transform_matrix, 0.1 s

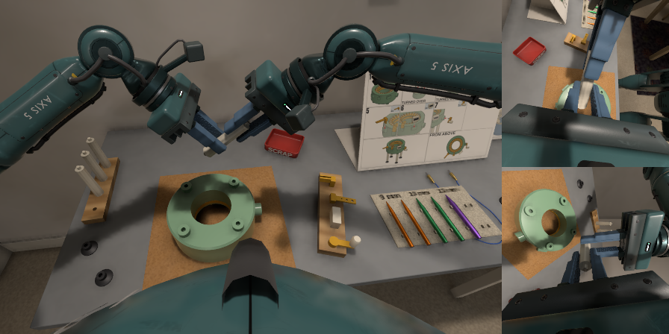R 437 24 270, 5 73 -68, -8 68 73, 19. L 437 58 246, -2 -64 -77, -100 1 1, 20. Base. Head 0 49. Camera 107 0 551, 66 0 -75, 0 -100 0
right matrix: -0.995 -0.084 0.052 0.437 -0.019 0.683 0.730 0.024 -0.097 0.725 -0.681 0.270; gripper: 0.019
left matrix: 0.003 -1.000 -0.015 0.437 -0.769 0.007 -0.639 0.058 0.639 0.014 -0.769 0.246; gripper: 0.020
base: 0.000 0.000 0.000
head: -0.001 0.854

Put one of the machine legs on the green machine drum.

right matrix: -0.995 -0.083 0.054 0.437 -0.018 0.686 0.727 0.024 -0.097 0.723 -0.684 0.270; gripper: 0.009
left matrix: 0.002 -1.000 -0.015 0.437 -0.770 0.008 -0.638 0.058 0.638 0.013 -0.770 0.246; gripper: 0.035
